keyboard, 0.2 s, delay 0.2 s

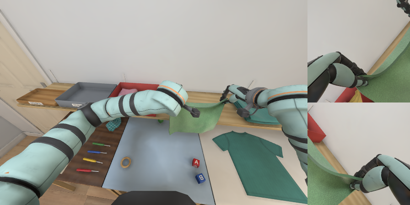R 298 280 341, -2 91 41, -10 -41 91, 0, tips 12 31 105, 17 42 105, 4 41 106. L 95 278 348, 11 91 40, -28 41 -87, 0, tips 13 -31 106, 19 -43 106, 7 -41 107. Base. Head 0 40. Camera 793, 0 65 76, 100 0 0

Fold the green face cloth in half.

R> s2 L> s2
